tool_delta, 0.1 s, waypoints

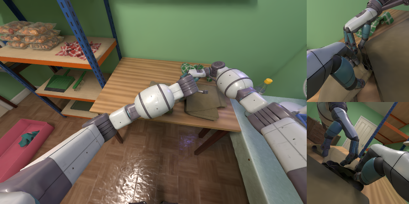R 215 558 609, -59 81 -2, -81 -59 -3, 0, tips 22 46 154, 30 63 155, 5 58 152. L 185 564 508, 0 100 9, -6 9 -99, 55, tips 21 -20 154, 30 -96 154, 6 -96 155. Base. Head 0 52. Camera 1386, 0 78 62, 100 0 0

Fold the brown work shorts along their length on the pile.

R500500500501500499500t504538483i497473487m501492495 L500501510501501500499t500500500i500500500m500501499 B500500500 E496499
